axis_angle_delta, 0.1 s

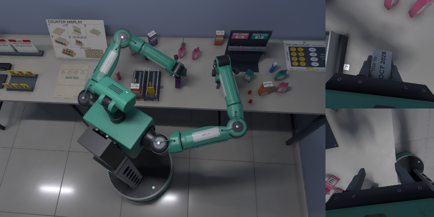R 619 -303 224, -1 -1 -100, -87 -49 1, 76. L 593 -28 105, 33 20 -92, 49 -87 -1, 37. Base. Camera -192 -544 1658, 30 27 -91, 56 -83 -6

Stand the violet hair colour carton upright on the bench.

right position: 0.0 0.0 0.0
left position: 0.3 0.1 0.2; rotation: 0.48 -0.88 0.00 12.9; gripper: 3.4
base: 0.0 0.0 0.0
